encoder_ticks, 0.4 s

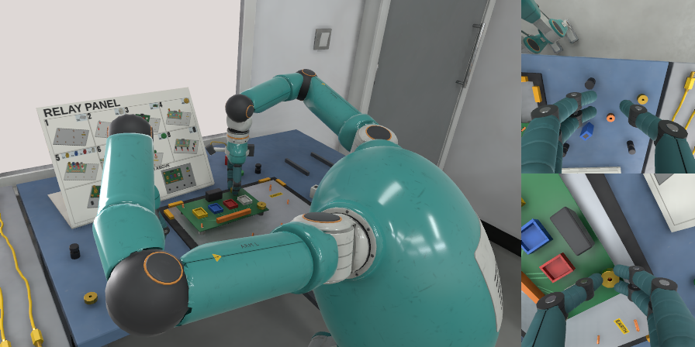R joints 125 66 -80 120 105 -86 139, 429 -119 45, 0 0 -100, 53 -85 0, 13, tips 0 -15 145, 12 15 146, -12 14 146. L joints 108 98 -55 120 111 -100 -68, 418 309 117, 1 0 -100, 51 86 0, 29, tips 0 24 145, 12 -23 146, -12 -22 146. Torso joints 355. Base. Camera -17 804 623, 33 -82 -46, -91 -41 8
3473,2804,1142,3413,3239,1065,3628,13,0,-15,145,12,15,146,-12,14,146,3280,3160,1423,3412,3315,907,1274,29,0,24,145,12,-23,146,-12,-22,146,355,0,0,2048

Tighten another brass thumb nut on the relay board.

3488,2805,1129,3411,3246,1071,3795,16,0,-18,145,12,17,146,-12,17,147,3282,3160,1424,3411,3316,905,1274,29,0,24,145,12,-23,146,-12,-23,146,354,0,0,2048
